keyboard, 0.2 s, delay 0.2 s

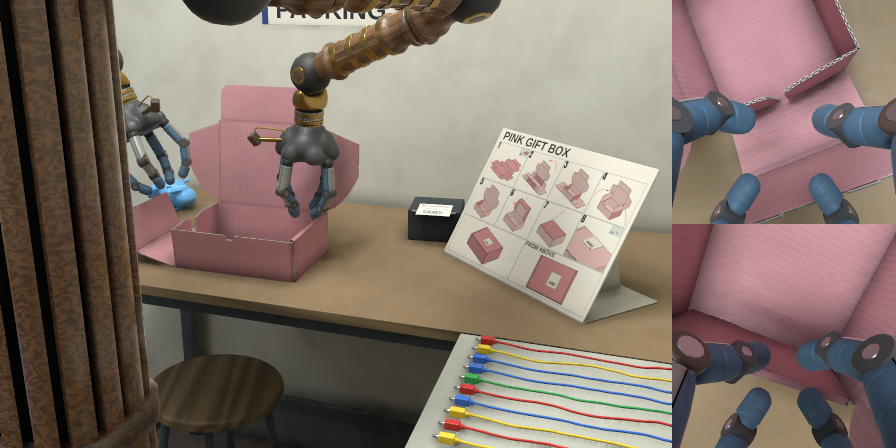R -72 498 1599, -7 100 6, 66 0 75, 37, tips 0 -28 179, 27 0 179, 0 29 179, -29 0 179. L -384 460 1690, 42 89 -16, -3 -16 -99, 65, tips 0 43 179, 43 0 179, 0 -42 179, -43 0 179. Base. Camera 626, 0 32 95, 100 1 0

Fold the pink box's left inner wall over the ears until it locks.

R> a12 r5 i4 q15 j2 x23 index -2 0 0 L> a34 f7 w21 k5 q7 l2
